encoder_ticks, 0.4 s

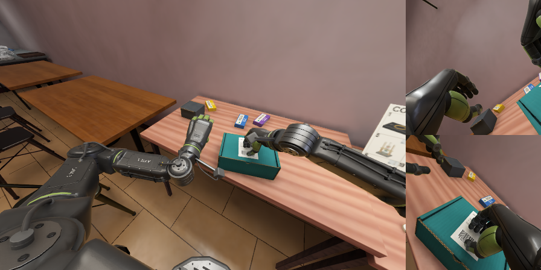R joints 80 32 -77 108 51 -65 59, 519 1 102, 10 20 -97, 90 39 18, 23, tips 15 28 124, 21 66 126, 4 66 126, -12 66 121, -28 69 109. L joints 60 51 -80 135 -30 -84 79, 510 168 167, 87 13 -48, -49 10 -86, 20, tips 15 -29 124, 21 -65 126, 4 -64 125, -13 -65 122, -28 -67 109. Torso joints 291. Base. Camera 101 32 490, 72 28 -64, 36 -93 0
2961,2407,1167,3279,2623,1310,2716,23,15,28,124,21,66,126,4,66,126,-12,66,121,-28,69,109,2734,2631,1134,3589,1703,1091,2946,20,15,-29,124,21,-65,126,4,-64,125,-13,-65,122,-28,-67,109,291,0,0,2048

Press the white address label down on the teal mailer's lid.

2968,2429,1180,3287,2648,1310,2696,23,15,28,124,21,66,125,4,66,126,-12,67,121,-28,69,109,2734,2631,1134,3589,1703,1090,2945,21,14,-29,125,21,-64,126,4,-64,125,-13,-66,122,-28,-68,110,291,0,0,2048
